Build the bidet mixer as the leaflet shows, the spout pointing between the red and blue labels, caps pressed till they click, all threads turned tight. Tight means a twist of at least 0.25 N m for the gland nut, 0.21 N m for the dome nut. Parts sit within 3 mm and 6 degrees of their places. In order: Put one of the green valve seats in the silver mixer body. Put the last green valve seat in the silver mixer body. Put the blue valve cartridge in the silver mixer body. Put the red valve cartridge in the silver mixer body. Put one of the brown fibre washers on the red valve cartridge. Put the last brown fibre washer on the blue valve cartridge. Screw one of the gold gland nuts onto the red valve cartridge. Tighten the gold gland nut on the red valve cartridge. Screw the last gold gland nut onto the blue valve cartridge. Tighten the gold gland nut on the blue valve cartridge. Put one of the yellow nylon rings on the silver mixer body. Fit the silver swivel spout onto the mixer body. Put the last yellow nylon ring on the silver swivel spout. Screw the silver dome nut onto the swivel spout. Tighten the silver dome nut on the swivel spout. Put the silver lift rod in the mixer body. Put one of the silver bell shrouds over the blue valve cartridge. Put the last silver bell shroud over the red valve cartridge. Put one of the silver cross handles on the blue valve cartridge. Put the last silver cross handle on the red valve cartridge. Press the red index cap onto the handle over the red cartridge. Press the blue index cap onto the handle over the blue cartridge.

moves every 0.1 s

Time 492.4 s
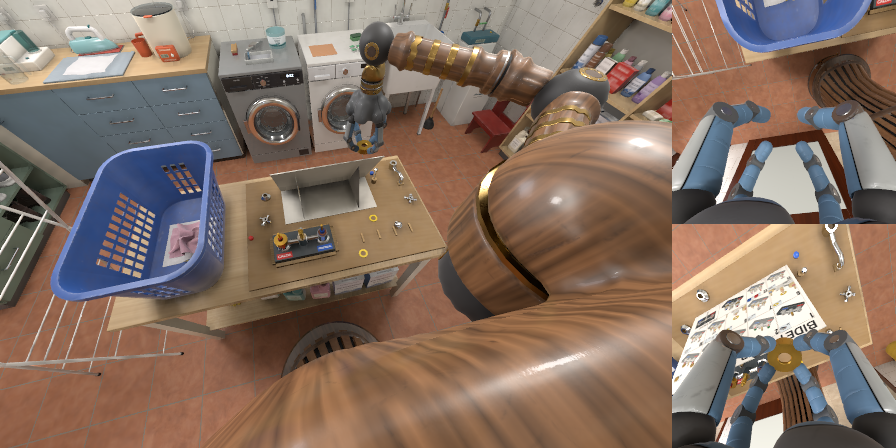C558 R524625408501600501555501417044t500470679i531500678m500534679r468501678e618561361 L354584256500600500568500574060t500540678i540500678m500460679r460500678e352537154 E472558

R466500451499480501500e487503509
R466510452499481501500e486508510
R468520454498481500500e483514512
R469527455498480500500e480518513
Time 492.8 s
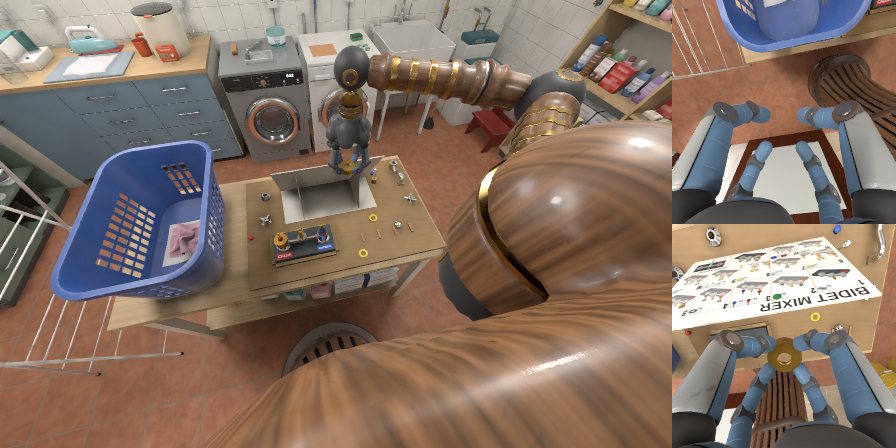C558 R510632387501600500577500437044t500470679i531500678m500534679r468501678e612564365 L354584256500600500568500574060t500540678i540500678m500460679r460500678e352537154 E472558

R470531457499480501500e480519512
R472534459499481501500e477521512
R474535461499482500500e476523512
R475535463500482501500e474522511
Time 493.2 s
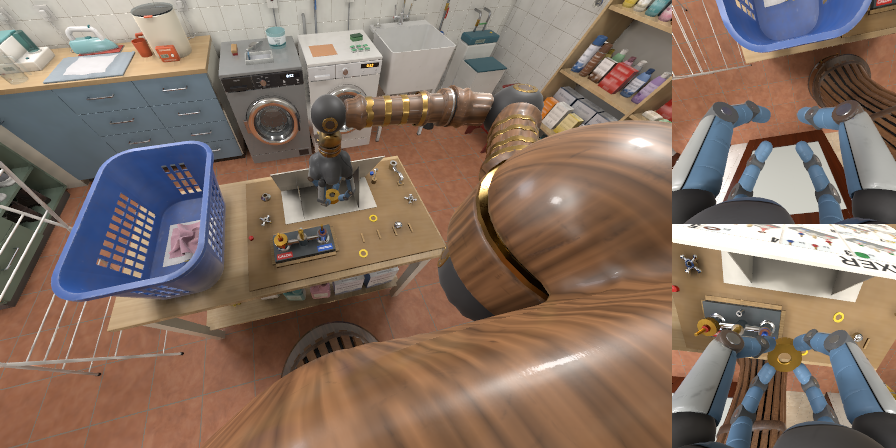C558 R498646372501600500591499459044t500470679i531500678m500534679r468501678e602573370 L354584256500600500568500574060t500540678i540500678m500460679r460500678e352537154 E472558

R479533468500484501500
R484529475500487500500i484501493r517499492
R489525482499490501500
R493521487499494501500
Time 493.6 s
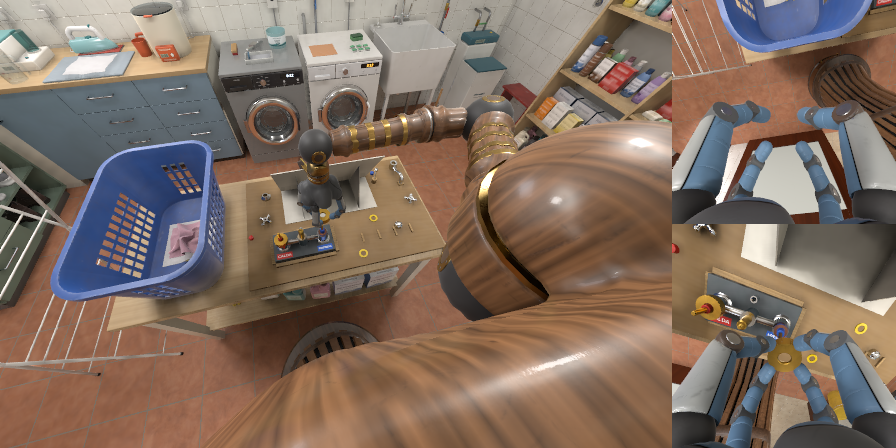C558 R490659360501600500598499479044t500470678i531501678m500534679r468500678e593581374 L354584256500600500568500574060t500540678i540500678m500460679r460500678e353537154 E472558

R497517493500497500500
R499513497
R501510498500500501500
R501507499
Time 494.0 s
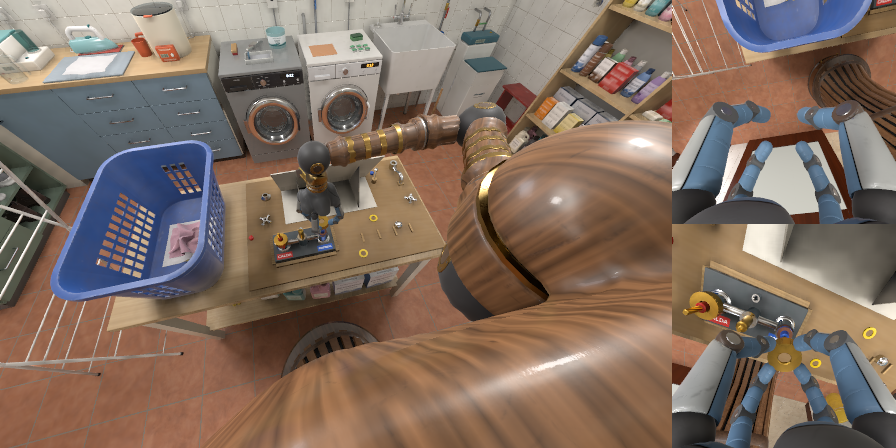C558 R489666358500600500598500482044t500470678i531501678m500534679r468500678e591585373 L354584256500600500568500574060t500540678i540500678m500460679r460500678e353537154 E472558

hold
hold
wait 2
R502500499
R503500500
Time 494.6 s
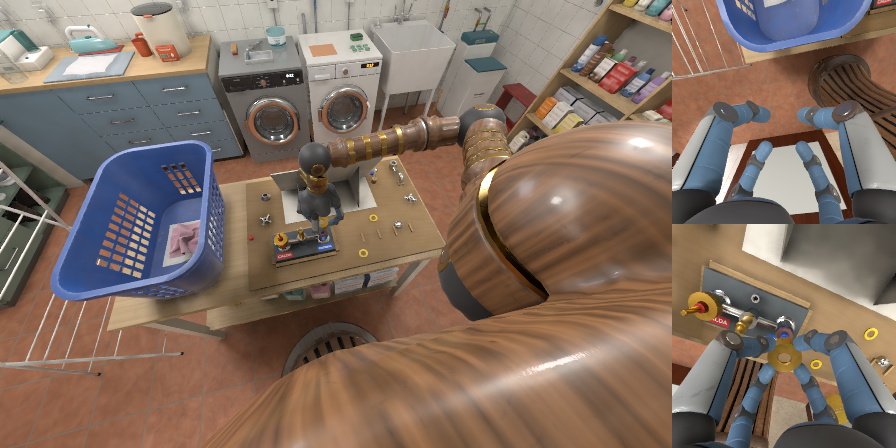C558 R489667358500600500598500482044t500470678i531501678m500534679r468500678e591585373 L354584256500600500568500574060t500540678i540500678m500460679r460500678e353537154 E472558

hold
hold
hold
R500501500
R500503500
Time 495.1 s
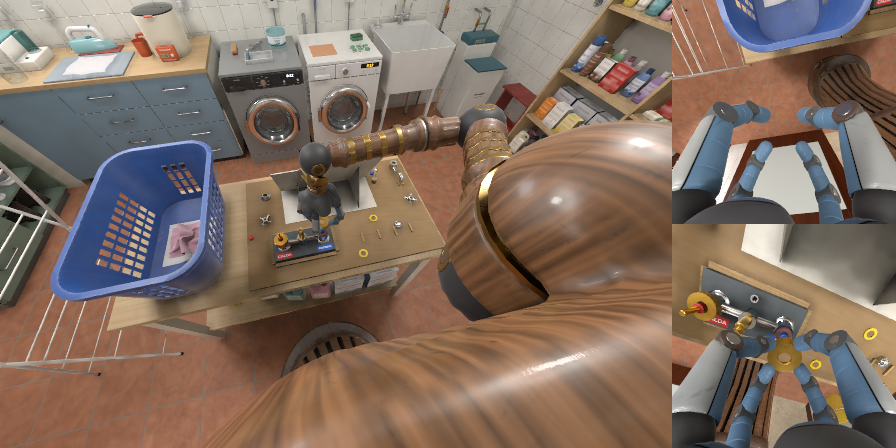C558 R489667359500600500598500482044t500470678i531501678m500534679r468500678e592586373 L354584256500600500568500574060t500540678i540500678m500460679r460500678e352537154 E472558

R500508500
R501514500
R501518500t501513494i485501494
R501519499
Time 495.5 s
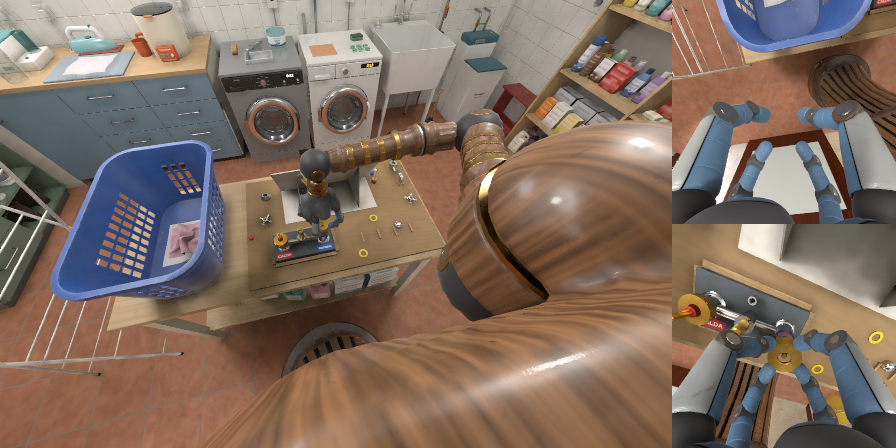C558 R489673359500600500598500482044t500470678i531501678m500534679r468500678e591589373 L354584256500600500568500574060t500540678i540500678m500460679r460500678e352537154 E472558

R501518499
R502515499
R502510500
R501507500
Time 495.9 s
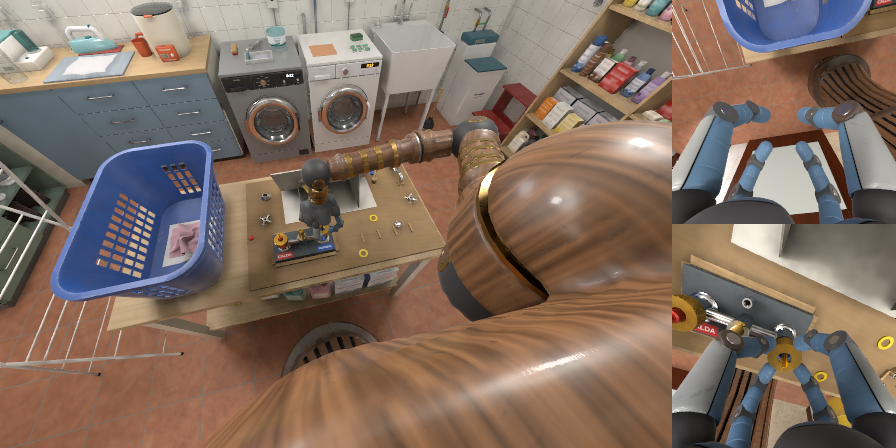C558 R489680359500600500598500482044t500471678i531501678m500534679r468500678e591593372 L354584256500600500568500574060t500540678i540500678m500460679r460500678e352537154 E472558

R501506499
R501506499
R501506499
R501504500
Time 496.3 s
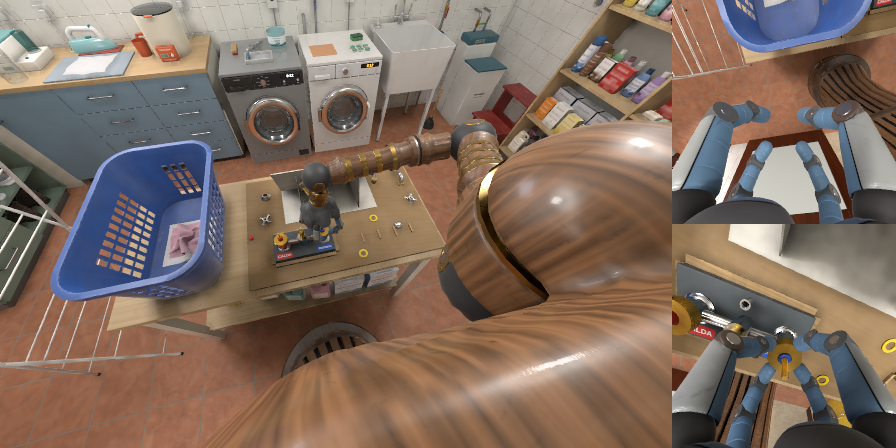C558 R488683359500600500598500482044t500470679i531501678m500534679r468500678e590594371 L354584256500600500568500574060t500540678i540500678m500460679r460500678e353537154 E472558

R502502499
hold
hold
R502501499500511500500
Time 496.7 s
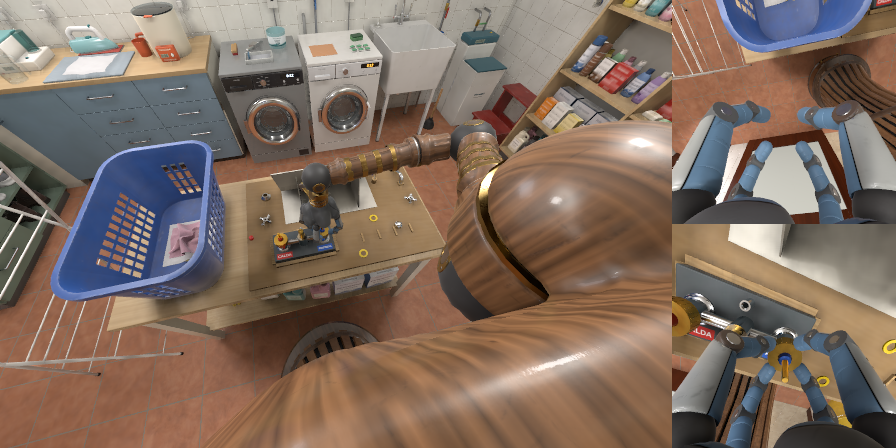C558 R488684359500600500598500482044t500470679i532501679m501534678r468500678e590594371 L354584256500600500568500574060t500540678i540500678m500460679r460500678e353537154 E472558

R502501500500524500500
R502501500500536500500
R502501500500546499500t501513493i484502492r516499493
R502501500500550499500t501513493
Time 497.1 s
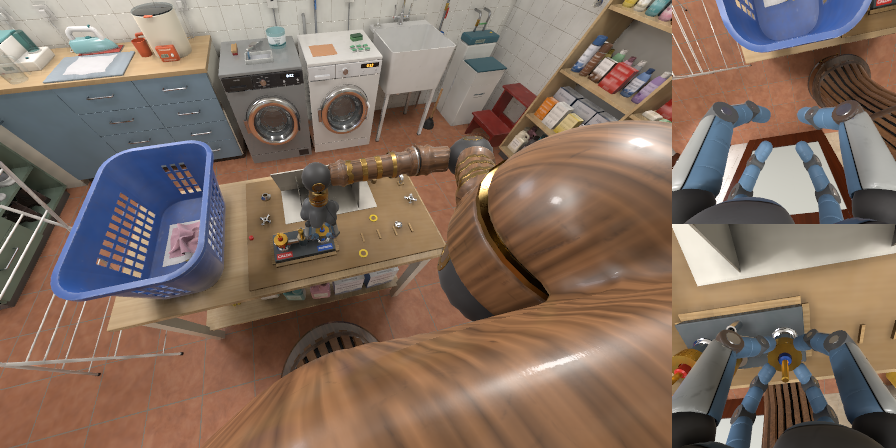C558 R489684359500600500576500435043t500470678i532501679m501534678r468501678e592603367 L354584256500600500568500574060t500540678i540500678m500460679r460500678e352537154 E472558

R503501500500551500500t501513493
R503501499500551500500t501513494
R502501499500551499500
R502501499500551499500e496535478
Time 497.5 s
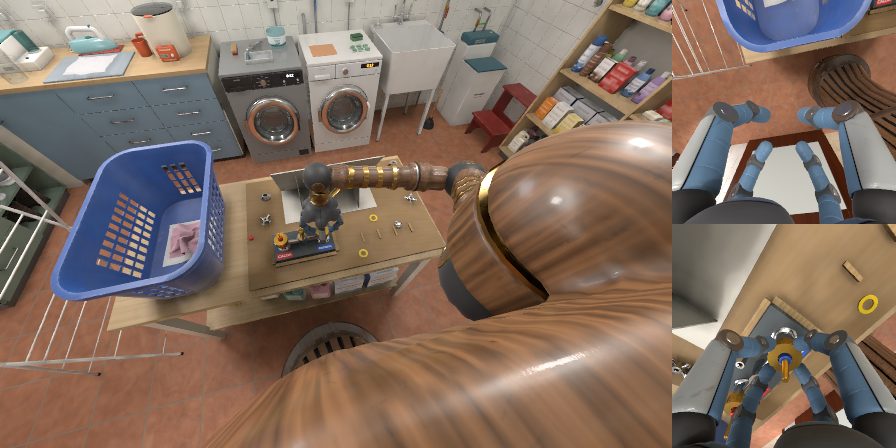C558 R489684359500600499498499400043t500471678i531501678m501534679r468501678e593617359 L354584256500600500568500574060t500540678i540500678m500460679r460500678e352537154 E472558

R502501499501551500500
R502501499501551499500t501513494i484501493
R502501499500551499500t501513494
R502501499500551500500t501513494
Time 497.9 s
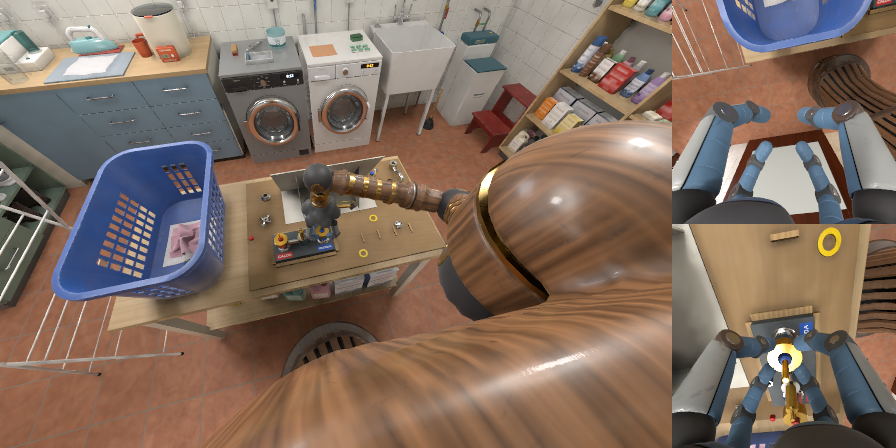C558 R489684359499600500428500430043t500471678i531501678m501534679r468501678e591633348 L354585256500600500568500574060t500540678i540500678m500460679r460500678e352537154 E472558

R502501499500551500500t501513494
R502501499500551499500t501513494
R501501499500550499500t501513494
R501501499500549500500t501513494e482528474
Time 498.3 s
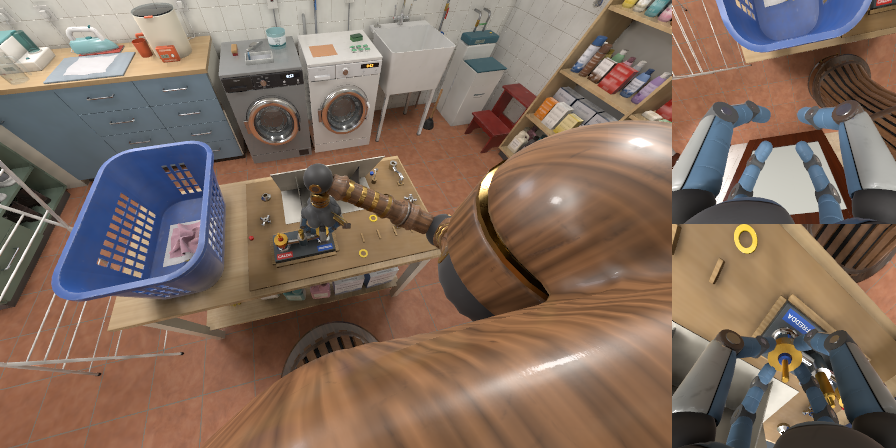C558 R489684359500600500400500500043t500471678i532501678m501534679r468501678e586647335 L354584256500600500568500574060t500540678i540500678m500460679r460500678e352537154 E472558

R501501499500548500500t501513494e489516485
R501501499500547500500t501513494e495504497
R501501500500546500500t501513494e498500501
R501501500500546500500t501513494i483502492r515498494e499499501
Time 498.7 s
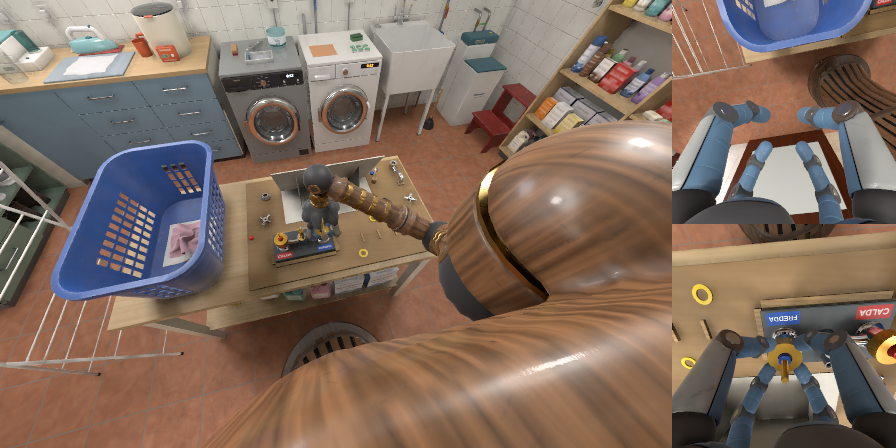C558 R489684359500600500419500559043t500471678i532501678m501534679r468501678e583651331 L354584256500600500568500574060t500540678i540500678m500460679r460500678e352537155 E472558

R501501500500546500500t501513494e499499501
R501501500499546500500t502513494m498482492e499500501
R501501500499546501500t502513494e500500501
R501501500500546501500t502513494e500500500
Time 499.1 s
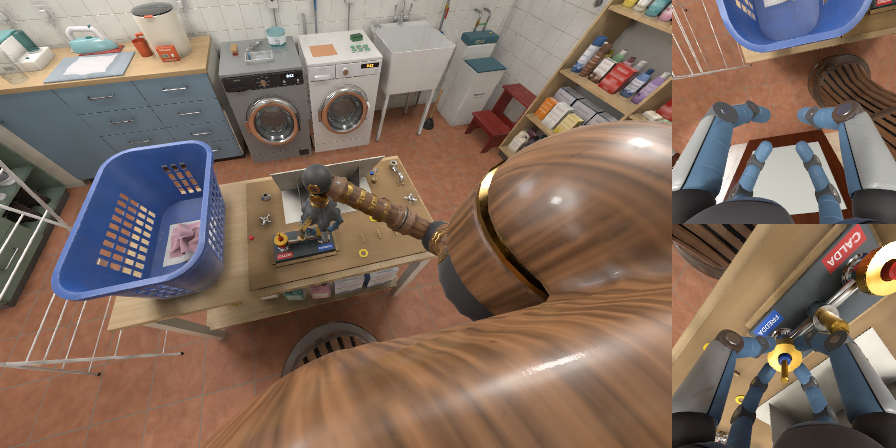C558 R489684358500600500486500599043t500471678i531501678m500534678r468501678e583651331 L354584256500600500568500574060t500540678i540500678m500460679r460500678e352537155 E472558

R501501500500546500500t501513494e499500500
R501501500500546500500t501513494m499482492e499499501
R502501500500546500500t501513494e500499501
R502501500500546500500t501513494e500500500
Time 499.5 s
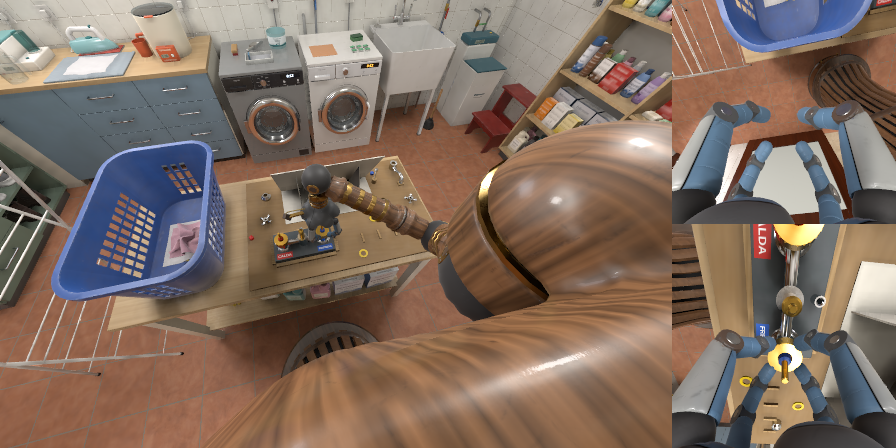C558 R489684359500600500546500589043t500471678i532501678m501534678r468501678e582651332 L354584256500600500568500574060t500540678i540500678m500460679r460500678e352537154 E472558

R502501500500542501500t502513494i484501493e500500500
R502501500500535501500t502513494e501499501
R502501500500522500500t502513494i483501492
Rt502513494e499500500
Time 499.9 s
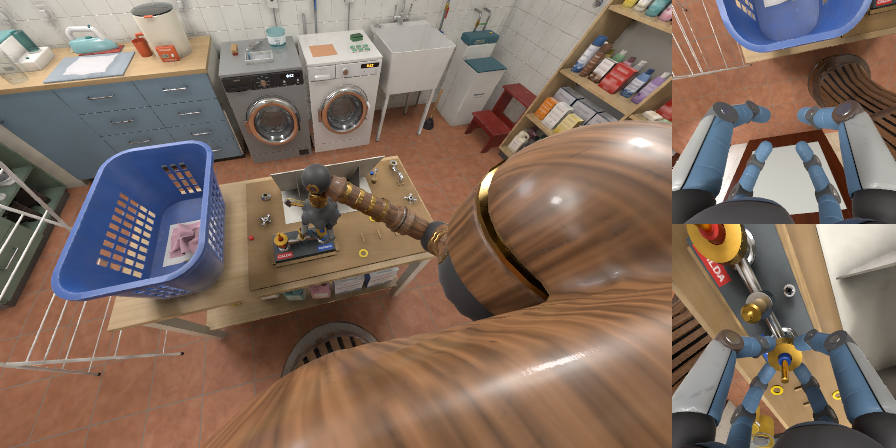C558 R488684359500600500585500553043t500471678i532501678m501534678r468501678e582651331 L355584256500600500568500574060t500540678i540500678m500460679r460500678e352537154 E472558

Rt502513494i483502492
Rt502513494
Rt501511495i486501494m499485494r513499495
Rt501505498i494501498m500493498r505500498e502497504
R502500500500499500500t500499500i501500500m500501500r499500500e505492509
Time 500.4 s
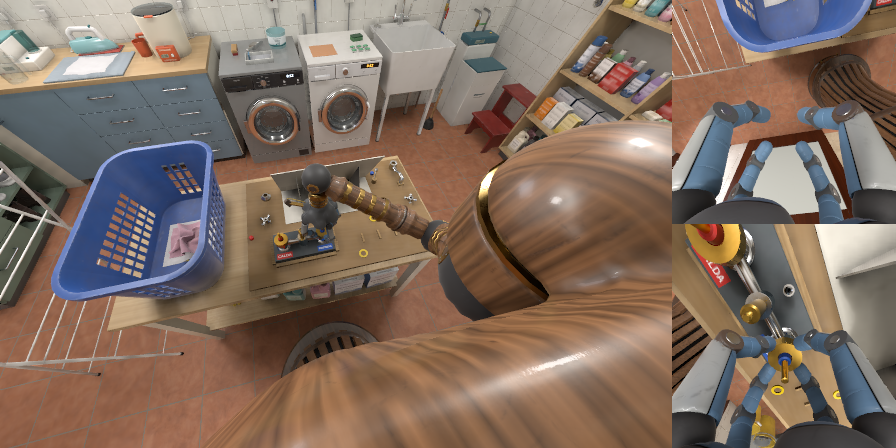C558 R489684359500600500584500554044t500470678i532501679m501534679r468501678e583650332 L355584256500600500568500574060t500540678i540500678m500460679r460500678e353537154 E472558

R502499500500493500500t500499500e511481520
R503498500500484500500t500498500i502500500m500502500r499500500e517468532
R503496500500469500500i502500500m500502500r498500500e518461536
R503496500500453501500t500498499i503500499m500503499r497500499e515460534
